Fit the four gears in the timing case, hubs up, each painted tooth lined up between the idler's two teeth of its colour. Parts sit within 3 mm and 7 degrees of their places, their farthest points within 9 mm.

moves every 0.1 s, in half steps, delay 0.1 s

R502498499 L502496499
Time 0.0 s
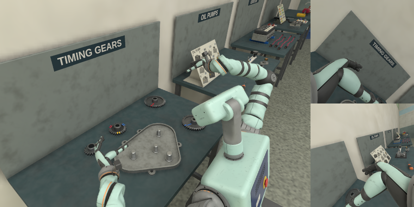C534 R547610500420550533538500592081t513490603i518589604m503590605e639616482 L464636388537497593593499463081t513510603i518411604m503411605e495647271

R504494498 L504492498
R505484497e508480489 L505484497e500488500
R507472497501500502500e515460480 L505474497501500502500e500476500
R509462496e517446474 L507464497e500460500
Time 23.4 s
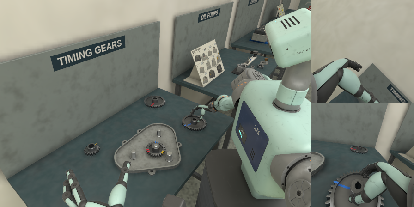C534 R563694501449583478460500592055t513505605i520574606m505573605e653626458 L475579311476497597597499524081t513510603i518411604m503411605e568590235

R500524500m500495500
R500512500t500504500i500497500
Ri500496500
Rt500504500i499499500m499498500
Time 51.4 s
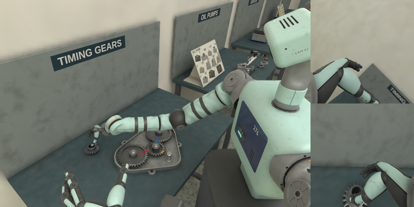C534 R422688443446581477461500592056t513505604i520574605m505574605e530649441 L474579311476497597597499524081t513510603i518411604m503411605e569590235

R503532501t500503500i500498500m500497500
R503526501t500505500i500496500m500495500
R503518501t500505500i500496500m500495500
R503508501t500501500i500499500m500499500
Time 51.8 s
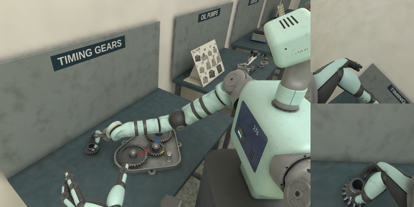C534 R423695443446581477461500592050t513508604i520571605m505570605e529649440 L474579311476497597597499524081t513510603i518411604m503411605e569590235

Rt500506500i500497500m500497500
Rt500502500i500498500m500498500
Rt500504500
Rt501510499i500496500m500494499
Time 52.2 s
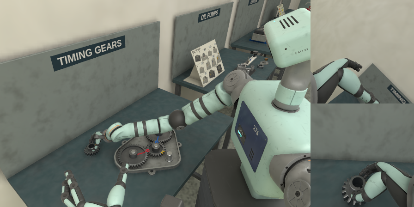C534 R423696443446581477461500592044t513512604i520568605m505569605e529648439 L474579311476497597597499524081t513510603i518411604m503411605e569590235

Rt501518497i499492499m500490498
Rt501519496i499491499m500489498
R503498501499500498500t501521495i499491498m500485496
Rt502521495m500484496
R501498502500500500500
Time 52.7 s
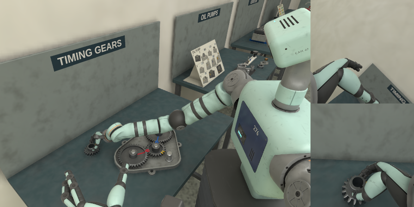C534 R423696443446581477461500592039t512515604i519563605m506569606e529648439 L474579311476497597597499524081t513510603i518411604m503411605e569590235

Rm499484496
hold
hold
R504496503
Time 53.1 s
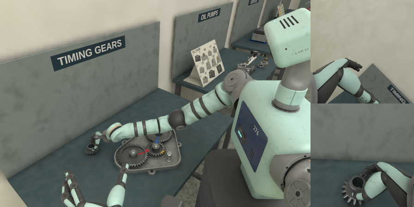C534 R422696443446581478461500592039t513515604i520563605m505569606e529648439 L474579311476497597597499524081t513510603i518411604m503411605e569590235

R504494503
R503490501
R501486502
R501478502
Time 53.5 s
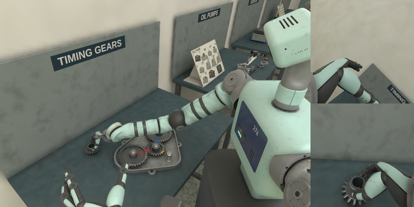C534 R423695443446581478461500592035t512516604i519564605m505563604e529648439 L474579311476497597597499524081t513510603i518411604m503411605e569590235

R503464501t503521495i499487498m500491498
R504446500500496500500e503500516
R505428502500492500500
R516434501500488500500
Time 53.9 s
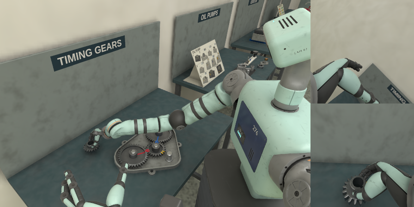C534 R422687443447581476459500591034t512516604i519564605m505562605e530649442 L474579311476497597597499524081t513510603i518411604m503411605e569590235

R532450498500484500500
R556466496499478503500
R575482495501470502500
R587492492500466500500e574534553
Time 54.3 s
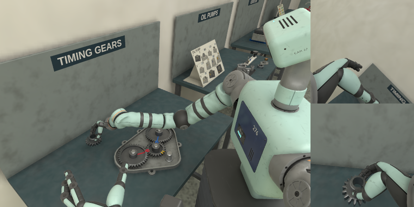C534 R431678442450581469446500584034t512516604i520564605m505562605e541657449 L474579311476497597597499524081t513510603i518411604m503411605e569590235

R591496492498464501500e577526559
R593498491500464500500e578518556
R592500489500464500500e576510557
R591500490497464499500e574500558
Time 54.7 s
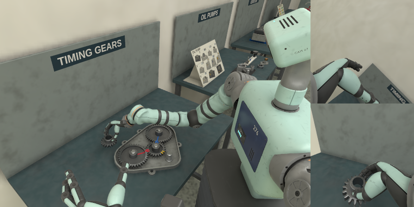C534 R452677439460581458426499567034t512516604i520564605m505562605e559661462 L474579311476497597597499524081t513510603i518411604m503411605e569590235

R591498490499464498500e574492558
R591496490500464500500e571484557
R592500489498464501500e571478557
R592500489497464499500e569470556
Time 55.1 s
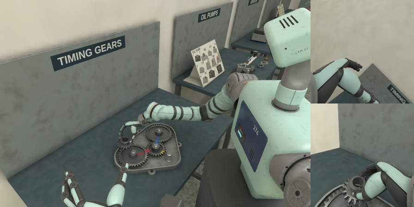C534 R472678436473581449411499545034t512516604i520564605m505562605e576659474 L474579311476497597597499524081t513510603i518411604m503411605e569590235

R591498490499464498500e565464553
R591496490500464500500e562458550
R591498490497466499500e559452549
R591498487497466499500
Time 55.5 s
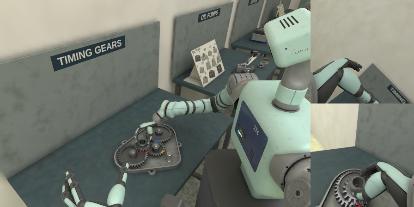C534 R492678433488582443402499519034t512516604i520564605m505562605e590650484 L474579311476497597597499524081t513510603i518411604m503411605e568590235

R591498487500466500500
R590500488499472498500
R584502491497480499500
R561508493498490501500
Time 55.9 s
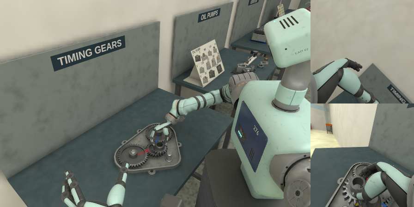C534 R512679430501581442400499497034t512516604i520564605m505562605e602640491 L474579311476497597597499524081t513510603i518411604m503411605e568590235

R536514496500496500500
R517510499
R507502501
hold
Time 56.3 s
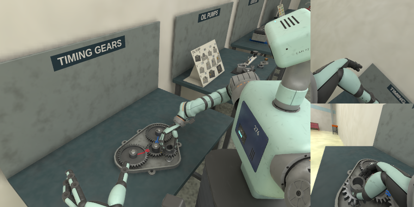C534 R520682429503581442400499494034t512516604i520564605m505562605e607639490 L474579311476497597597499524081t513510603i518411604m503411605e568590235

hold
hold
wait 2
Rt504522494i499488498
R502494499
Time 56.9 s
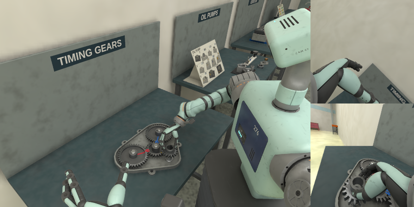C534 R520682429503581442400499494034t512516604i520564605m505562605e607639490 L474579311476497597597499524081t513510603i518411604m503411605e568590235

hold
hold
R500500500497498499500
R501504502495496498500
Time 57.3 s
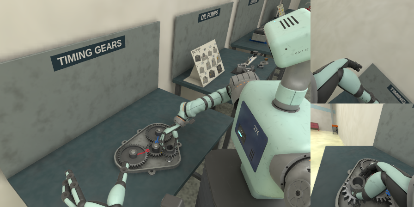C534 R520682429503581442400499493034t513516604i520564605m505562605e606639490 L474579311476497597597499524081t513510603i518411604m503411605e568590235

R501508502
R503512501
R503512501
R503512501
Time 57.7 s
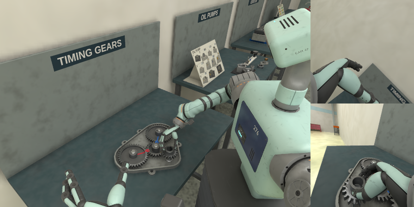C534 R520685429505580440400500492034t514516604i520564606m505562605e606639490 L474579311476497597597499524081t513510603i518411604m503411605e568590235

R502514499
R502514499
R500512500
R500512500t501522494e502512490
